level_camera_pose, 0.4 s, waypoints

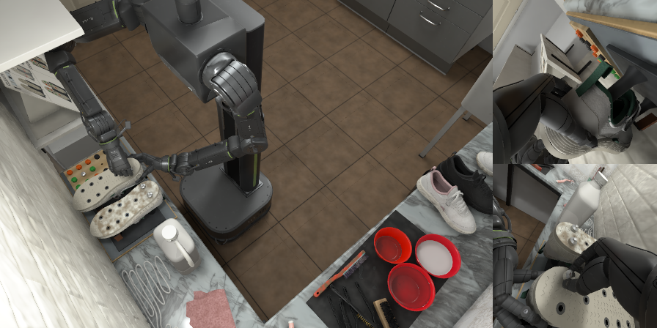R -409 1084 581, 5 100 4, 39 2 -92, 8, tips 13 24 105, 14 51 106, 6 38 58, -9 35 52, -18 34 47. L -425 1147 609, -78 -7 -62, 62 0 -79, 66, tips 13 7 104, 17 -70 106, 3 -74 106, -10 -75 102, -23 -74 92. Base. Camera 1271, 0 87 49, 100 0 0
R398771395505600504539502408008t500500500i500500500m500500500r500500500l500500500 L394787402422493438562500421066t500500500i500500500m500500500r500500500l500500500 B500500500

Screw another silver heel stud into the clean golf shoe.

R398771395505600504539502408014t496497500i504505500 L394786402422493438562500422051t495467502i500520496m500515497r501505500
